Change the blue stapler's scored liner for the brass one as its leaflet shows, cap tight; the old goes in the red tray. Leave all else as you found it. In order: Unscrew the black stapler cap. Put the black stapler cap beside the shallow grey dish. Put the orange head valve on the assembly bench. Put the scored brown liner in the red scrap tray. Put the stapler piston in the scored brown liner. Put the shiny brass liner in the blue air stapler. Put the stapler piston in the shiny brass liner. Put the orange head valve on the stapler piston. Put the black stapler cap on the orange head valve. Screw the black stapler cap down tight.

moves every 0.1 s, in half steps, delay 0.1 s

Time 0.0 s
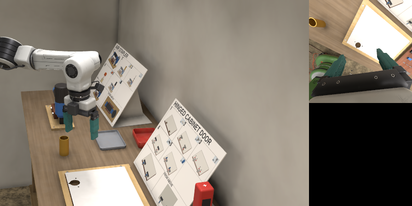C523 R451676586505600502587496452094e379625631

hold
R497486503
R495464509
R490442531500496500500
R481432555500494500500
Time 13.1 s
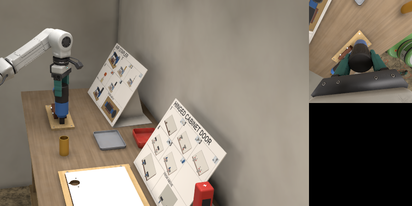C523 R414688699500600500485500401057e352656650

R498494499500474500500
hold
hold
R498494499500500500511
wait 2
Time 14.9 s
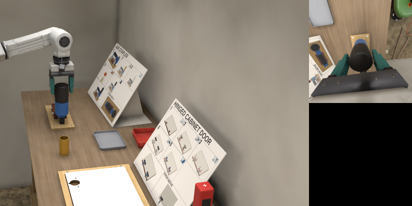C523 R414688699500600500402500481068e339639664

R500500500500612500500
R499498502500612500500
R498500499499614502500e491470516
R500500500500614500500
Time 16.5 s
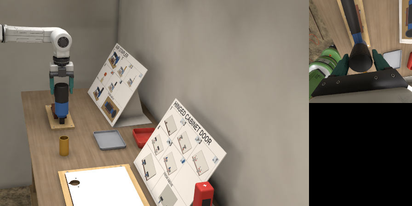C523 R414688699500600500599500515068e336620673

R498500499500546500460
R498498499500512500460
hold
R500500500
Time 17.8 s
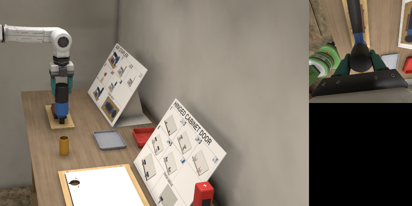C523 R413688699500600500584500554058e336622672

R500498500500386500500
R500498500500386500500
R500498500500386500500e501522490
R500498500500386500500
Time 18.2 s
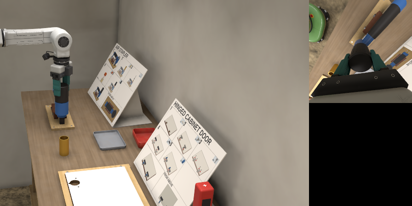C523 R413688699500600500528500596058e336626670

R500498500500386500500
R500498500500386500500e505526488
R500496500500386500500
R500496500500386500500
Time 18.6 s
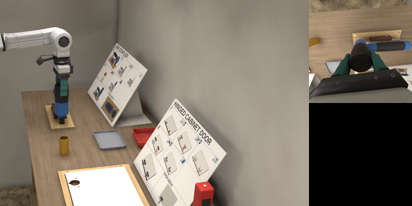C523 R413688699500600500449500586058e337631668

R500496500500386500500e507526485
R500496500500386500500
R500496500500386500500
R500496500500386500500e512528484
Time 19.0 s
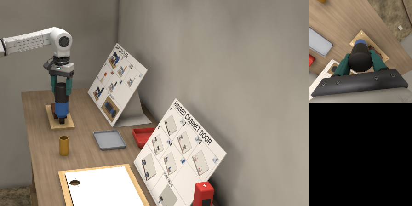C523 R413688699500600500401500511058e339639664

R500496500500388500500
R500496500500388500500
R500494500500386500500e514526483
R500494500500386500500
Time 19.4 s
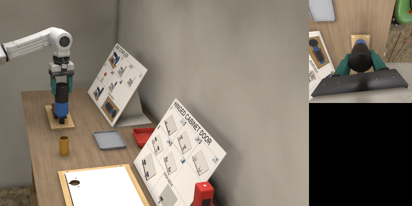C523 R414688699500600500424500435058e342645660

R500494500500386500500
R500494500500386500500e520524480
R500494500500410500500
R500494500500454500500
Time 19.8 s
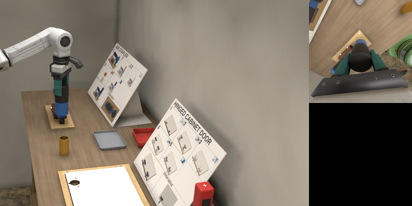C523 R413687699500600500494500400058e346650656

hold
hold
R500494500500500500511
hold
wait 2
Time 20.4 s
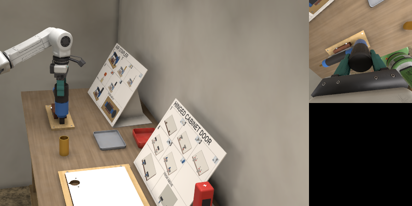C523 R413687699500600500506500400058e346651655

hold
hold
R500502497500508500500
R501502498500546500500e484480518
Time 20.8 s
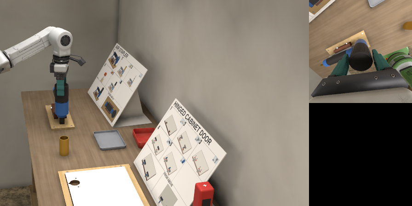C523 R414687699500600500504500400069e346650656

R500500500500588500500e473460532
R497500500500610500500
R498500499499614502500e480466523
R498500499499612502500
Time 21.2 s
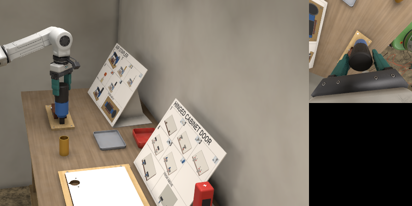C523 R414687699500600500447501416069e342645660

R500500500500612500500e485468521
R500500500498614499500
R500500500500614500500
R500500500500614500500e488470516
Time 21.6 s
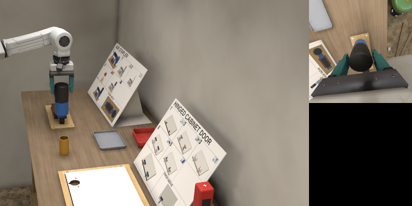C523 R414687699500600500402500481069e339638664

R500500500500614500500
R499498502500612500500
R500498500500612500500e493470515
R500500497500614500500
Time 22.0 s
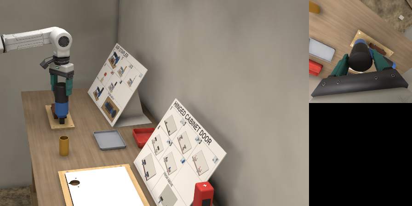C523 R414687699500600500419500559069e337632667

R498500499500614500500
R500500500500614500500e497472513
R500500500499614502500
R500498500500614500500
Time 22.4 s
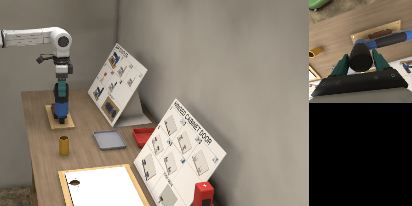C523 R413687699500600500498500600069e336625671

R500498500500614500500
R500500500500612500500
R500500500500612500500
R500500500500614500500
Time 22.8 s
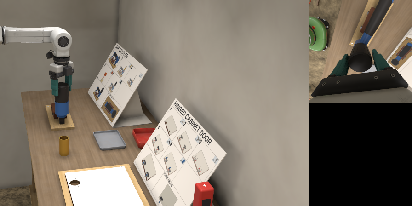C523 R414688699500600500564500577069e336622672

R500500500500614500500
R501500498500614500500e501478508
R498500499500606500460
R498498499500568500460
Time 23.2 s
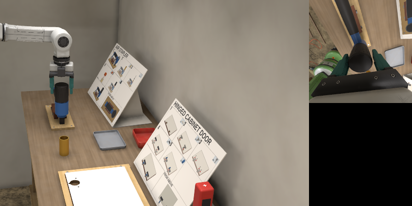C523 R414688699500600500600500497069e336617674

R500498500500526500460
hold
R500500500500500500460
R500500500500500500490
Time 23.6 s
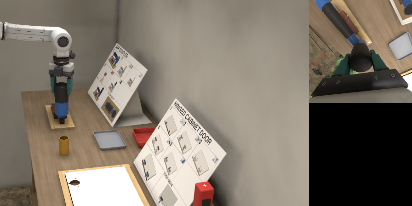C523 R413688699500600500599500485058e336617674

R500500500500492500490
R500500500500454500490
R500500500500412500500e501512496
R500500500500392500500
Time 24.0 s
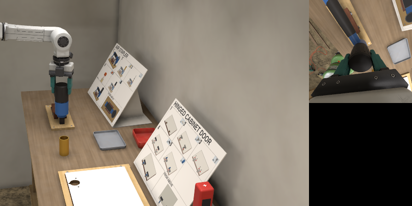C523 R413688699500600500600500506058e336618674

R500498500500386500500
R500498500500386500500e499522492
R500498500500386500500
R500498500501386498500
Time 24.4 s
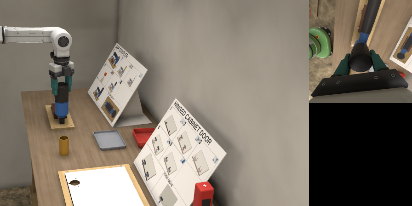C523 R413687699500600500564500577058e336622672

R500498500501386498500e501522490
R500498500501386498500
R500498500501386498500
R500498500501386498500e502524489
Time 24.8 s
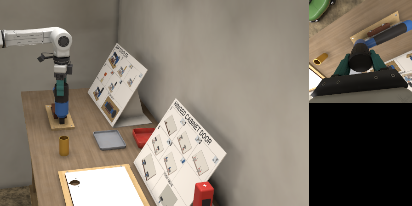C523 R413687699500600500477500597058e336628669

R500496500500388500500
R500496500500388500500
R500496500500386500500
R500496500502386501500e508524488
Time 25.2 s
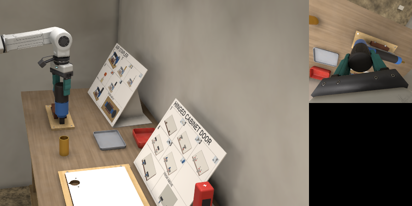C523 R414687699500600500413500550058e338634666

R500496500502386501500
R500496500500386500500
R500496500500386500500e512528484
R500496500500386500500
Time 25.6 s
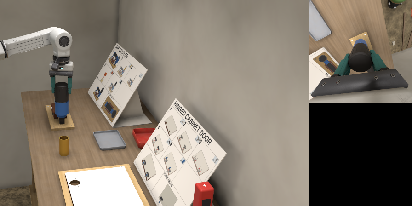C523 R413687699500600500404500470058e340640663

R500496500500386500500
R500494500500386500500e516526482
R500494500500386500500
R500494500500386500500e517524483
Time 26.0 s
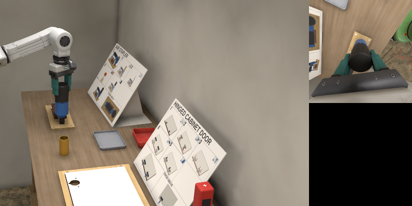C523 R413687699500600500448500415058e342645660

R500494500500394500500
R500494500500432500500
hold
hold
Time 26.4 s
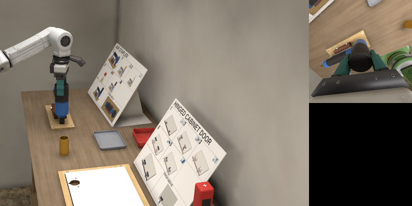C523 R413687699500600500506500400058e345650656

R500494500500500500500
hold
R500494500500500500511
hold
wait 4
